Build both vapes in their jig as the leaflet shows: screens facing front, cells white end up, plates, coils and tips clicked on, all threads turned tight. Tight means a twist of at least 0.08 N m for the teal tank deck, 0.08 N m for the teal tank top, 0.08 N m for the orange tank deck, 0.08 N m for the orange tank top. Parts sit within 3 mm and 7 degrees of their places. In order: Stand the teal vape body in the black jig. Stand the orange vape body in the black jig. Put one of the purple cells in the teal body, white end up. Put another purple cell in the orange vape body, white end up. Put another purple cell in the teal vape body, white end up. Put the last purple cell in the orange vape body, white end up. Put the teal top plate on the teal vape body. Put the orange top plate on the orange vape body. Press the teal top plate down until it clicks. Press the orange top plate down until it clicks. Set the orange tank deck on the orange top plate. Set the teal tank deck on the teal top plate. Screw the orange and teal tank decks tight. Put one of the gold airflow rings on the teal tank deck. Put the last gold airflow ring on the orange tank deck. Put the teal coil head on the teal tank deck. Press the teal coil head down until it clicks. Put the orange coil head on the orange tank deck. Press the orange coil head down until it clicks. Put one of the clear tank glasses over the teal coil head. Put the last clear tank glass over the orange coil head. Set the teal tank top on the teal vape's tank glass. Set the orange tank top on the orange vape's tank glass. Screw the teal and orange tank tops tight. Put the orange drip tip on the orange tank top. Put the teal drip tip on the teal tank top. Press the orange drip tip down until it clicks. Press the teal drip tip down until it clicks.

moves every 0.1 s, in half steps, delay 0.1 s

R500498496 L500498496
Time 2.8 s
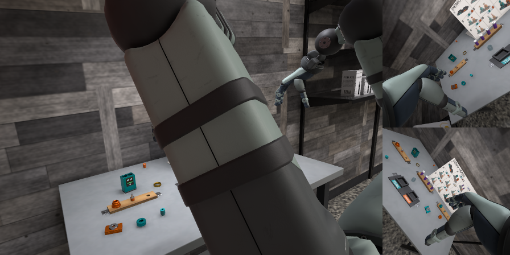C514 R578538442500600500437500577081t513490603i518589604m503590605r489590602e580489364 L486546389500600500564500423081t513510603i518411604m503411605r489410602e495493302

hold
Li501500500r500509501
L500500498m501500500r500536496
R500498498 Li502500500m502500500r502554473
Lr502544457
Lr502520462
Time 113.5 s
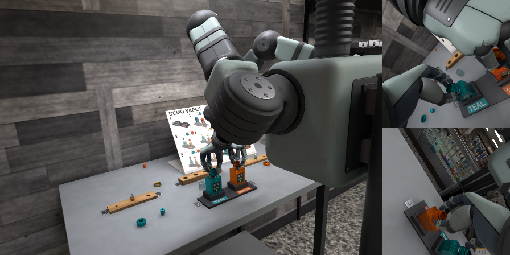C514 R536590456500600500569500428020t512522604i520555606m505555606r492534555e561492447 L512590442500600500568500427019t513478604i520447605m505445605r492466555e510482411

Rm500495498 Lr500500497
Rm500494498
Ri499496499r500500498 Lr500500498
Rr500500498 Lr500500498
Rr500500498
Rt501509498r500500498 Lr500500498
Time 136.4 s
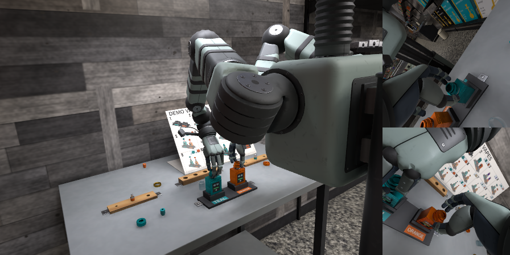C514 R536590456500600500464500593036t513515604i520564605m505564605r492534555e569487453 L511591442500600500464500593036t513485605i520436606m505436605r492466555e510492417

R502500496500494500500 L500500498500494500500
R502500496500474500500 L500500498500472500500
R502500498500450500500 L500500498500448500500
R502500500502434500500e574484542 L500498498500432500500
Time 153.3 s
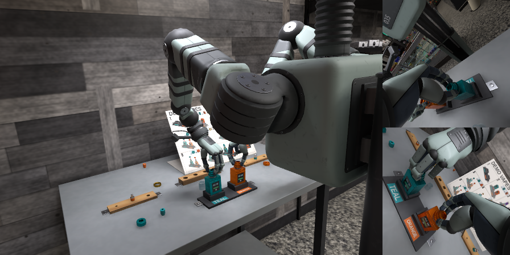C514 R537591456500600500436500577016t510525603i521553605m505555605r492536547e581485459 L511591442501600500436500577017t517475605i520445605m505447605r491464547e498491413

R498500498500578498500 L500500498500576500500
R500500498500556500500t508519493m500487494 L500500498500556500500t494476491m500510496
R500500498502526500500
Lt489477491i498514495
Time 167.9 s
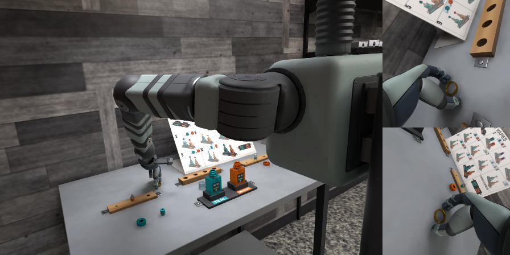C514 R604614494500600500412500548045t512511605i520568605m505569605r492534556e666514457 L457614472500600501502501400045t513489604i520432605m506432605r491466555e463517396

hold
Rt501503500i500496500m500497500 Lt500496500i500504500m500503500
Rt500506500i500493500m500493500 Lt500493500i500507500m500507500
Rt500510500i500490500m500490500 Lt500495500i500507500m500510500
Ri500495500m500495500 Lt500496500i500506500m500505500
Rt501505500i500495500m500495500 Lt500496500i500505500m500504500
Rt501506499
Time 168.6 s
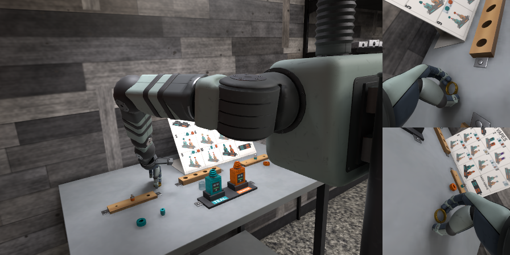C514 R604614494500600500412500548034t512513605i520560605m505560605r492534556e666514456 L457614472500600501502501400031t513484604i520439606m506440605r491466555e463518396

Rt501507499 Lt500496500
Rt501507499 Lt500497499i499502499
Rt501502500 Lt500495499i499503499m499502499r500500498
Rt501506499i500498499m500497499r500500499 Lt500496499
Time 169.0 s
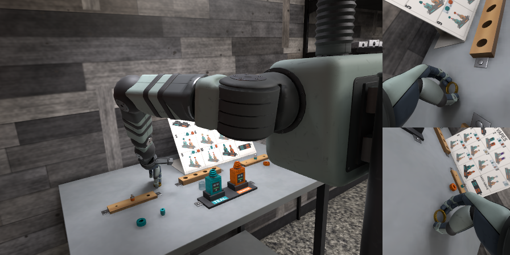C514 R604614494500600500412500548029t512516604i520558605m505558605r492534556e666514456 L457614472500600501502501400028t513482604i520442605m506441605r491466555e463518396

Ri500497499r500500497 Lt500495499i500503499m500504499r500500497
Rt501507499 Li500503500
R500492496 L500490498r500500498
R500478496r500500498 L500470498r500500498
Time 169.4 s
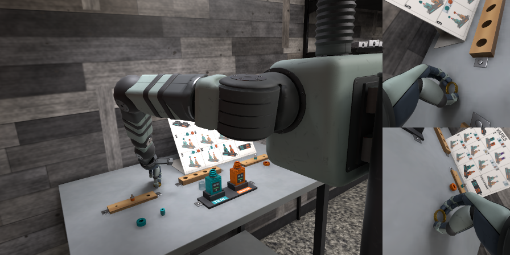C514 R604614494500600500412500548027t512517604i520557605m505556605r492534553e666514456 L457614472500600500502500400027t513481604i520442605m506442605r491466552e463517396

R496462496500496500500r500500498 L506454494
R488450491500490500500t500505499 L521450485500498500500e495460484
R479452487500482500500r500501498 L539454474500496500500r500499499e495458480
R467460482500472500500 L558456465500494500500e497452478
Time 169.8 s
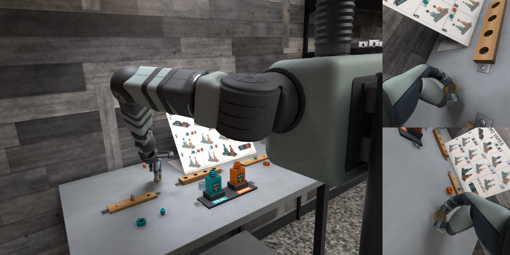C514 R602606493500600500410500544026t512518604i520557605m505557605r492534551e665507455 L460605470500600500503500400027t513481604i520443605m506442605r491466550e462508392

R455462480500462500500 L576454456500494500500e501446478
R443460475500452500500 L593450447500492500500e507442480
R439456471500446500500 L601446439500492500500e513442485
R437456471500446500500 L604444437498492500500e522442493
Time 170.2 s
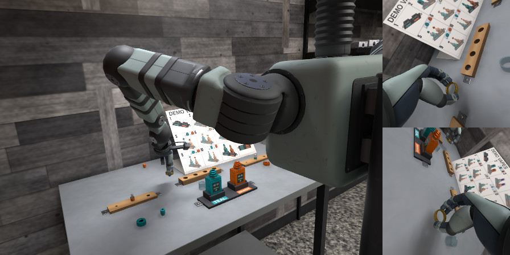C514 R592599489500600500401500516026t512518604i520557605m505557605r492535550e658500460 L477596461500600501509501400027t513481604i520443605m506442605r491465550e463496387

R439458473500450502500 L606444438498490500500
R449466475498458502500 L601448439498490500500
R461472482500466500500 L595452445500492500500
R473480487500476500500 L581460454500494500500
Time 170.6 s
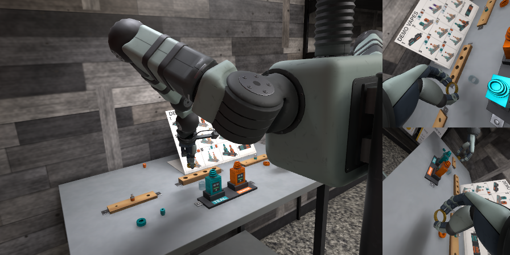C514 R581591484500600500402500482026t512518604i520557605m505557605r492535550e647493464 L498584449500600500515500401027t513481604i520443605m506442605r491465550e472483389

R482488491500486500500 L562476461500494500500
L546498470
L531518480498496500500
L517530489
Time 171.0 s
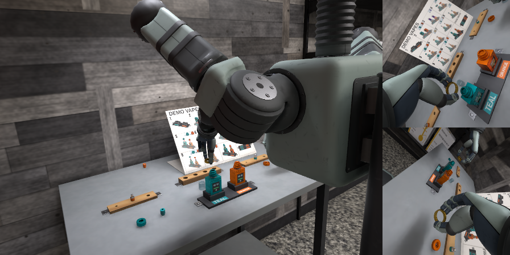C514 R578589483500600500404500473026t512518604i520557605m505557605r492535550e644492465 L511581442500600501519501402027t513481604i520443605m506442605r491465550e482478395

L506526494
hold
hold
hold
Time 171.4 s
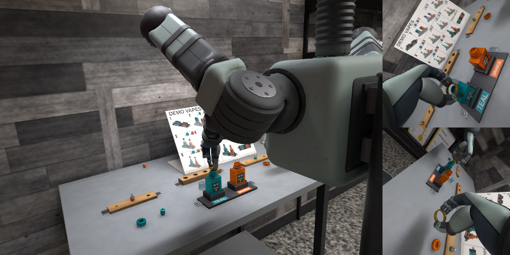C514 R578589483500600500404500473026t512518604i520557605m505557605r492535550e644492465 L512585441500600500520500402027t513481604i520443605m506442605r491465550e483481398

R500496496 L500500496
L500502498502500498500
L496502500506500494500
L494504500508500494500
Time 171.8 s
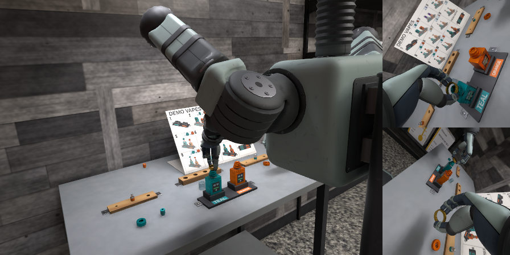C514 R578589483500600500404500473026t512518604i520557605m505557605r492535550e645492465 L512586442501600501520501402027t513481604i520443605m506442605r491465550e481482397

L496506498
L500506498
L500508498
L500510498
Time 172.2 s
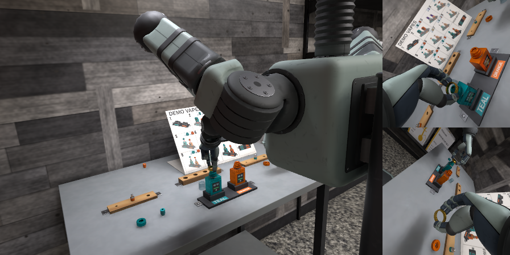C514 R578589483500600500404500473026t512518604i520557605m505557605r492535550e645492465 L512587442502600504520503402027t513481604i520443605m506442605r491465550e479484397

L500512498
L500514496e488520505
L498514496e488520503
L498510496e494514504
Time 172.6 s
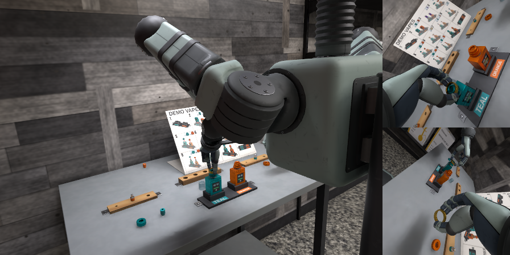C514 R578589483500600500404500473026t512518604i520557605m505557605r492535550e645492464 L512590442502600504520503402027t513481604i520443605m506442605r491465550e478487398

Le498504502
hold
hold
R494486494500504500500 Lt500497500i500501500m500501500
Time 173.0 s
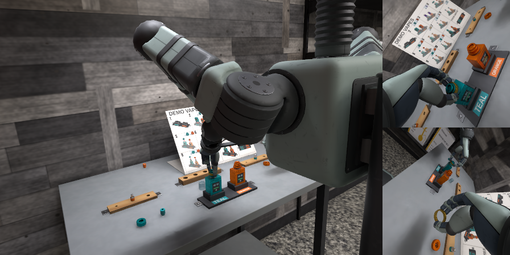C514 R578589483500600500404500473026t512518604i520557605m505557605r492535550e645492464 L512591442502600504520503402027t513481604i520443605m506442605r491465550e478488399

R485474487500510500500 L500498498t500501500i500501500m500501500
R467476476500520500500 Li500499500m500499500
R450484465500532500500
R430488452500544500500 Lt500501500i500498500m500498500
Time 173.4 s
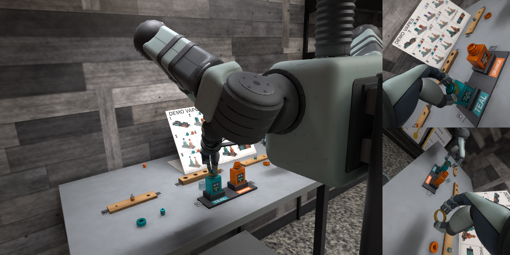C514 R573585480500600500401500483026t512518604i520557605m505557605r492535550e644490463 L512591442502600504520503402029t513483604i520442606m506441605r491465550e478487399

R415490443500554502500 L498496498i500498500
R405490435500562502500 L498478496t500505500i500495500m500495500
R401488433500564500500 L494460494500504500500t500505500i500493500m500494500r500501503
R407488435500560500500 L471452482500518500500r500501504
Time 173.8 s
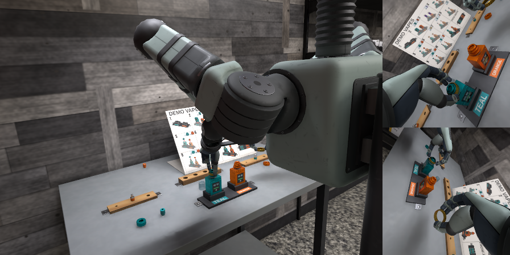C514 R556583469500600499403500523026t512518604i520557605m505557605r492535550e625483466 L512588442502600504520503402035t513485604i520438606m506437605r491465550e478484396

R415490439500554502500 L444458467500536500500r500501504
R430494452500542502500 L424480456500550502500r500500503
R448500463500532502500 L418502454500556502500
R469508478500522502500 L416514453500560502500
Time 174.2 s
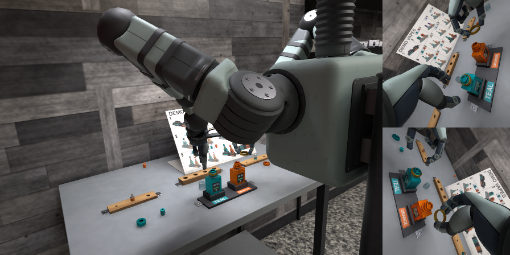C514 R540582458501600500417500555026t512518604i520557605m505557605r492535550e594475458 L499582435502600502492502400042t512488604i520434606m506434605r491466555e457489367

R487520489500514502500 L416518453500564504500
R498520496e468518502 L414520453500564504500
R502510498e488514505 L414520453498562502500
R502502500 L426516458498552502500
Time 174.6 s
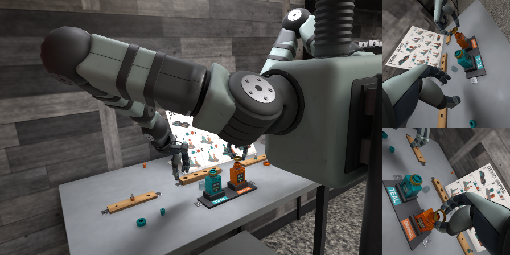C514 R536585456500600500422500562026t512518604i520557605m505557605r492535550e586477457 L478587424501600501445502416042t513488604i520434606m506434605r491466555e452498347

L448510469498538502500
L471504480500524502500
L490502491
L500500498
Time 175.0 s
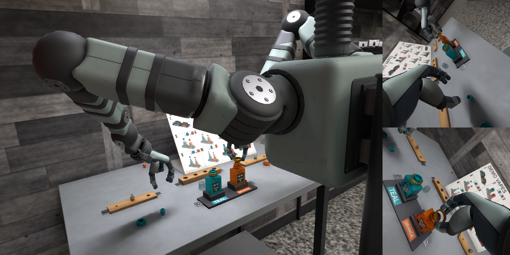C514 R536585456500600500422500562026t512518604i520557605m505557605r492535550e586477457 L470588419500600501430501428042t513488604i520434606m506434605r491466555e452499346

hold
hold
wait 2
R504498500 L504498500
hold
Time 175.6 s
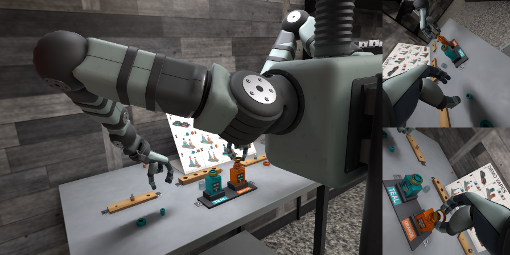C514 R536585456500600500422500562026t512518604i520557605m505557605r492535550e586477457 L470589419500600501430501428042t513488604i520434606m506434605r491466555e452499347

R504500500500502500500
hold
R502500498500500500500
hold
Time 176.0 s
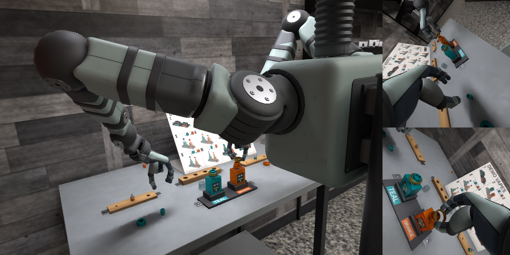C514 R536586456500600500422500563026t512518604i520557605m505557605r492535550e586477456 L470588420500600501430501428042t513488604i520434606m506434605r491466555e452499347

R500502500502500498500
R498506500504500496500 L504498498
R498506498
R502504498
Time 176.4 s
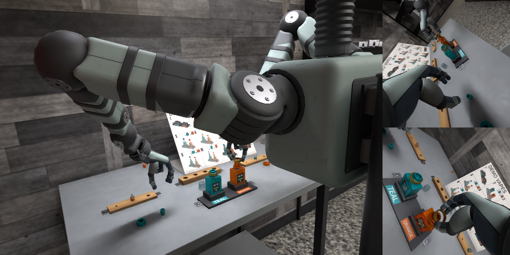C514 R536587456502600502422500563026t512518604i520557605m505557605r492535550e583478455 L470588419500600501430501428042t513488604i520434606m506434605r491466555e452499347

R504506500
R504510500
R504512500
R502514498
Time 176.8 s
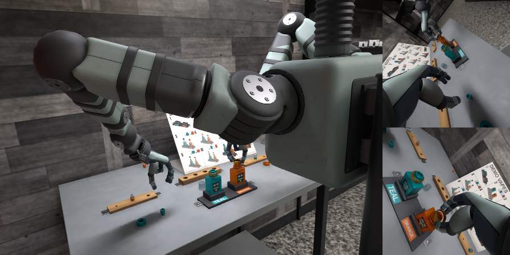C514 R536589456502600502422500563026t512518604i520557605m505557605r492535550e582479456 L470588420500600501430501428042t513488604i520434606m506434605r491466555e452499347

R502514498
R502512498
R504506500
hold
